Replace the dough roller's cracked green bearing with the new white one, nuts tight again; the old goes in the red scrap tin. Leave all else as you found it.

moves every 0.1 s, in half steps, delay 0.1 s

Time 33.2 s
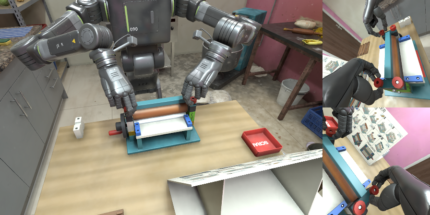C540 R466590362500600501548500412022t515529624i523567625m506567624r491540559l478540553e381563405 L521590374501600501582499557023t515471623i524433625m506434625r490460560l478460554e581560449

R500496503499542502500t500499500 L499496502499542502500r500500506
R500498503t500501500i500499500m500500501 L500498503500510500500t500498501m500503501
R499498504502498501500t501508498i500498499m500499499r500501500l500501500 Lt501499500i500501500m501500500
R499498504502478501500t502516495i499495498m500496497r500500497l500500497 L500498503501478498500t501491497i499505498m500503498r500500498l500500499
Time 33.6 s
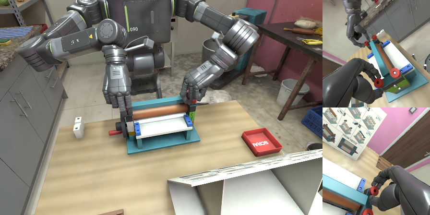C540 R467590362501600500513500401021t515528625i524565626m506564625r490540566l479539560e387562403 L521590373499600500597501524021t515471624i524435626m506436625r490460566l479461559e576560444

R499498502500440500500t502520494i499491497m499493497 L500498503501440498500t502485495i499508497m500507496r500500497l500500497
R499498502500412500500t502518494i499490497r500500497l501500497 L499498504498412499500r500500497l501500497
R499496502498404499500r500500497e456492519 L498498506497404500500t502490497i499507498m499505498r500500497
R499498502498406499500i498489497m500494498l501501498e469484512 L499496504499406502500t502488496m499506498r500500497l501499498e517500518
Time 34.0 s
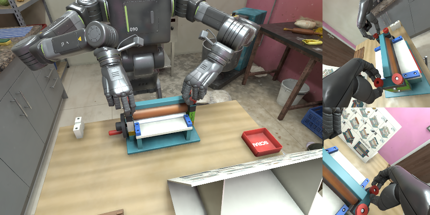C540 R466590362499600501550501414017t515532624i524565625m506564624r490540563l479539557e381562405 L521590374501600501581499559018t514469623i524436625m507437624r490460563l479461557e581560450

R499498502498406499500r500500497l500500498 L498496503500406500500t503486496i499508498m500507498r500500497l500500498
R499496502501404498500l500500498 L498498503500404500500t503485495i499509497m500508497r500500497l500500498
R500498500501402498500r500501497l500500498 L498496503500402500500t503484495i499510497r500499497l500500498
R500498500500400500500t501516495r500500498 L496496502500400500500t503485495r500500498
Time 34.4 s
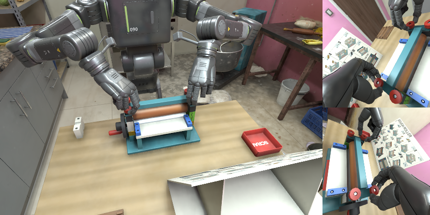C540 R466590362499600500595501467017t515533624i524565625m506564624r490540560l479539554e378560406 L521590374500600501522499597017t514469623i524436625m506437624r490460560l479460554e582560451

R500496503498424499500t500508498i499495499m500497499r500500499 L496496502498424499500t501493498i499504499m500504499r500500499
R500496503498466499500t499500500i500501500m500501500r500500501l500500501 Lt501500500i500499500m500499500r500500502l500500501
R499498504500520500500t500499500 L499496502501520498500t501500500i500498500r500500502
R499498504500568500500t500499500i500502500m500502500r500500501 L500498503501568498500t501500500i500498500m500498500
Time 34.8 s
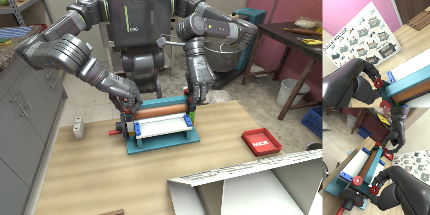C540 R466590361500600500598500519019t515531624i524566625m506564625r490540558l479540553e386560403 L521590374499600500471500596019t514470623i524436625m506437625r491460558l479460553e576560444

R499498504499592502500m500502500 L500498503500592500500
R501498506500596500500t501500500 L500498503500596500500i500499500e532490531
R500498503500594500500 L502498501500594500500
R502498501500594500500i500499500 L503498500499594502500
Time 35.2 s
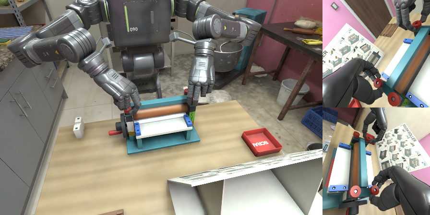C540 R466590362499600500592501460022t515530624i524568625m506568625r490540559l478540554e377560406 L521590374501600501530499595022t515471624i524434625m506434625r491460560l479460554e583559451

R502498501500596500500i500499500 L502498501499594502500i500501500
R502498504498596499500m500499500 L500498500499596502500
R502496504498598499500t500499500i500498500m501500501r500500505l501499504 L500498500500598500500t500501501i500499501m500499501r500500504l500501504
R502496501500570500500i500496500m501496501r500500507l501499506 L499498502500570500500i500499500r499500506l500501506e465492464
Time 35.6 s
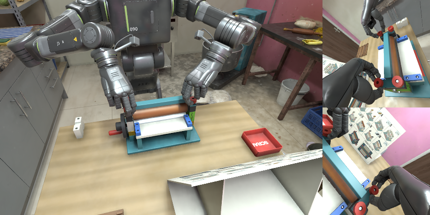C540 R466590362500600500543500410022t515530624i524567626m506567625r490540559l478540554e381559405 L521590374500600500585500553022t515471624i524433625m506435625r491460560l479460554e581560449

Rt500502500i500498500m501500500 L499496502499530502500t501493498i499503499m500504499r499500504l500500503
Rt501510497i499496498m500497498r500501501l500501501 Lt502483495i499509498m500509497r500499498l500499498
Rt502518495i499493498m499494497r500500497l500500498 L499498504500496500500t502481494i499510498m500510496r500500497l501499497
R499498504500468500500t502520494i499491497m499493497l501500497 L499496504501468498500m500508497r500500497
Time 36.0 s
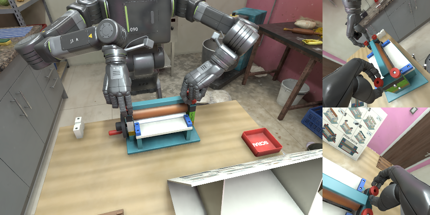C540 R467590362500600500514500401020t515530624i524565625m507565625r490540566l479539559e387560402 L521590373500600500597500524018t515469623i523435625m506436625r490460564l478461558e576559444

R499498502500428500500t502518494i499490497r500500497l501500497 L499496504501430498500r500500497l501499498
R498496503500408500500m500494498r500500497 L498498506498408499500m499508497l500499498
R499496502500404500500i498490497r500500497l500500498e460490517 L498498506497404500500r500499497l500500498
R499498502498404499500t501517495i498489497m500493498r500500497l500500498 L498498503499404502500t504483495r500499497l500500498e512500514
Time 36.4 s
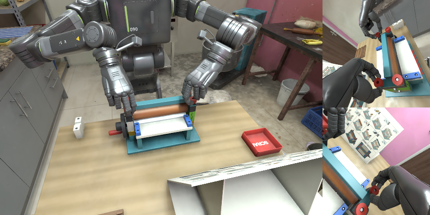C540 R466590362499600500554501416017t516532624i524565625m506564624r490540562l479539556e379560405 L521590374501600500578499563017t514468623i524435625m506437625r490459560l479459554e582559450

R497496500500404497500 L498498503500404500500
R498498499501406498500r500501497l500501498 L496498502500404500500
R500498500500404500500 L496498502500400500500i498509497r500499498l500499498
R499498502498404499500t500513496i499491498m500495498 L496496502498402499500t503486496i499507498m500506498r500499499l500499499
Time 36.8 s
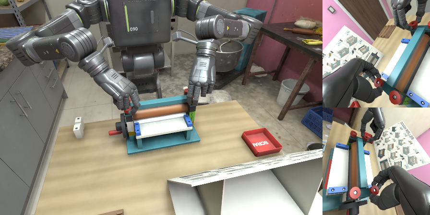C540 R466590362499600500596501472017t516532624i524565625m506564625r491540559l479539553e378559406 L521590374500600501518499598017t514468624i524435625m506437625r490459557l478459552e582558450

R499498502500434497500t500505498i499497499m500498499r500500501 L497496500498434499500t501494498i500503499m500503499
R500498503500478500500t501500500i500501500m500501500r500499501l500499501 L497496500498478499500t500500499i500499500m500499500r500501501l500501501
R500498503499530502500t500499500i500502500 L499498502498530499500t501500500i500498500
R499498504499574502500t500499500i500502500m500502500 L500498503500574500500t501500500i500497500m500498500
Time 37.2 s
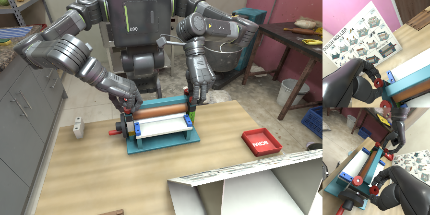C540 R466590362500600500598500518019t515531624i524566625m506565625r491540558l479540553e386559403 L521590374500600500472500596019t514470624i524435625m506437625r490458557l478459552e576559444

R499498504500594500500t500499500i500502500m500502500e449488522 L500498503500594500500t501501500m500497500e540494537
R501498506500598500500t501499500m500502500 L502498501500596500500t500501500m500498500e531482528
R500496503500594500500i500499500e488500506 L502496501499594502500
R502498501500592497500t500499500i500499500 L503496500499592502500i500501500
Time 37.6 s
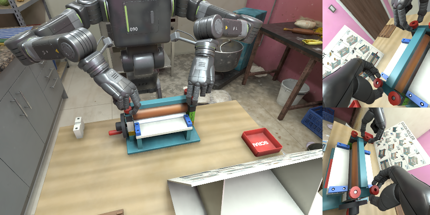C540 R466590362499600500590501457023t515530624i524568626m506568625r491540558l479539553e377557406 L521590374501600501534499594023t515471624i524432625m506433625r490459557l478460552e583557451

R503500502500592497500m500499500 L503498500499592502500t500501500r500500502l501500502
R503498502500594500500t500498500r500500501l500500501 L500498500499594502500t500502500r500502503l500500503
R500496503502596501500m500499500 L500498500500594500500r500500502
R500496503500568500500t500498500r500500503l500500503 L499498502500566500500r500500502l500500502
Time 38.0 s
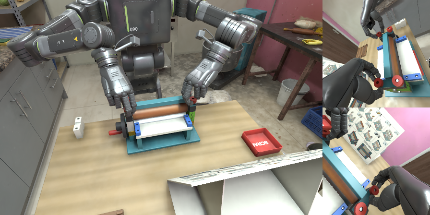C540 R467590362500600500542500409024t516528624i524567626m506567625r491540559l478539553e381559405 L521590374500600500586500551024t515472624i524433625m506433625r490460559l478460554e581558449

R500498503499528502500r500500503 L498498503499528502500i500499500m500499500r500500502
Rm500501500l501500503 L499496504m501499500l500500502
Rr500500502l500501503 Lr500500502
Rr500500502l500500502 Lr500500502l500500502
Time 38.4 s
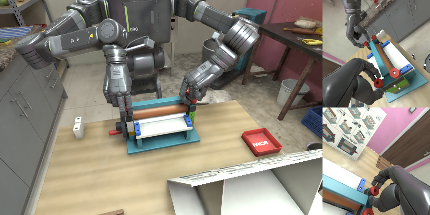C540 R467590362500600500512500401025t515527624i524567626m506567625r491539562l479539557e387559402 L521590374499600500597501523026t514473624i524433625m506433625r490460562l478460556e577558444

Rr500500502l500500502 Lr500500502
L500500500r500500503l501501502
R500500500r499500502 L500500500
hold
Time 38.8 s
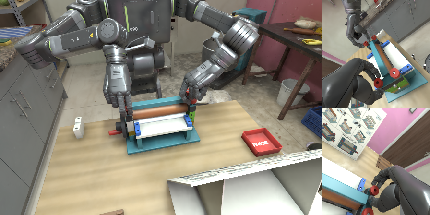C540 R467590362500600500513500401026t515527624i524567626m506568625r491539564l478539559e387559402 L521590374500600500597500523026t515473624i524432625m507433625r490460564l478460558e577558444

Rr500501501 L500498503
hold
hold
R499498502500498500500t500504500i500495500m500496500 Lt500497500i500503500m500504500
L499498502500498500500i500504500
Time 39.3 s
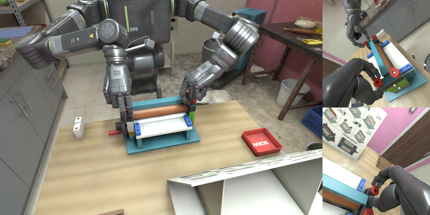C540 R467590362500600500513500401026t515527624i524567626m506568625r490540566l478539559e387559402 L521590374500600500597500523026t515473624i524432625m507433625r490460566l479461559e577558444

R499498502500498500500m500496500 Lt500497500m500504500
R500498503500490500500t500504499i499498499m500500499 L500498503500490500500t501499500i499500500m499500500
R499498504500458500500t500510497i499495498m500498498r500500497l500500498e466494512 L502498504501456498500t501492498i499503499m500503498r500500498l500500499
R498498503500422500500t501516495i498492497m500495498l501500497 L502498504501422498500t502485495i499506498m500506497r500500497l500500497
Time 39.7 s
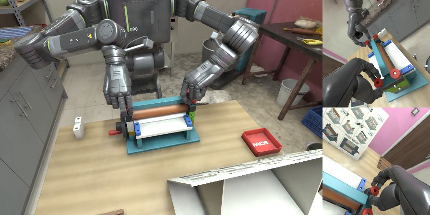C540 R467590362500600500521500402020t516530624i524564626m506564624r490540566l479539559e386559402 L521590373500600500595500531021t515471624i524434625m506435625r490460566l479461559e577558445

R498496503500406500500t500513496m500495499r500500497 L499496504498408499500t502483495i499508498m500508497l501500497
R499496502498406499500t500513496i498491497m500494498r500500497l501501497e464488515 L498498503497408500500i499510497m499509497r500500497
R497496500500408497500t500514495i499490497m500493497 L496496502499410502500m499509497r500500497l501499498e503524510
R497496500500410497500t501515495i499490497r500500497l500500498 L498496503500408500500t502484495l500500498e485538494
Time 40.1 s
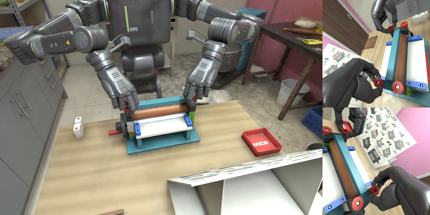C540 R467591362499600500577501436017t516532624i524564625m506564624r491540561l479540556e377557406 L521590374500600500556500583017t515468623i524435625m506437624r491460562l479461556e584557452

R498496499501408498500r499500497l500500498 L497498500500406500500r500500497l500500498
R500496500500404500500t500515495l500500498 L497496500500406500500l500500498
R500496500498406499500t500512496i498492498m500495498 L497496500500406500500t502486496i498507498m500506498e460488457
R500496500500438497500t500505499i499497499m500498499r501500500l501500500 L497496500498438499500t501495498i499502499m500502499r500500501l501500500
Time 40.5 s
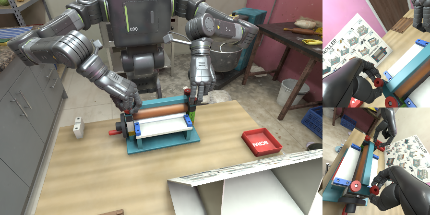C540 R466591362499600500600501501017t516532623i524564625m506564624r490540558l479540553e381558404 L521590374499600500489500599017t514468624i524436625m506437624r491460559l479460553e579562448

R499496502501482498500t500499500i500501500m500501500r501500501l500500501 L500496500498482499500t501500500i500499500m500499500l500500501
R500496503500536500500i500501500 L500496500501534498500t501500500i501498500m500498500
R499496504499578502500t499498500i500501500m500502500 L500498503503578500500t501500500i501497500m500498500l500500501
R499496504499592502500 L502498504500594500500i500499500m500498500
